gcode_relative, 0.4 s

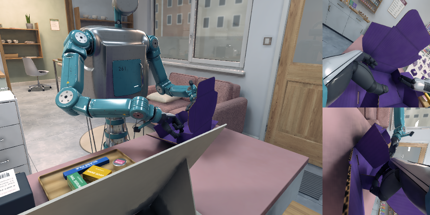R 570 -86 848, 71 23 -67, -22 97 9, 0, tips 18 36 107, 19 54 108, 7 45 63. L 512 106 888, 11 -96 -25, -97 -16 18, 70, tips 15 -4 124, 21 -90 125, 5 -90 125. Base. Camera 1012 -741 1223, -62 72 -31, 76 65 2

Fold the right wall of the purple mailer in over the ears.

T1 G91 G1 X0.0 Y0.0 Z0.0 A0.0 B0.0 C0.0 S5.6
T1 M100 (thumb) -0.6 -2.0 0.2
T1 M100 (index) -1.1 7.9 0.2
T1 M100 (middle) 0.0 -2.1 7.0
T2 G91 G1 X0.2 Y0.0 Z-1.3 A0.0 B0.0 C0.0 S70.4
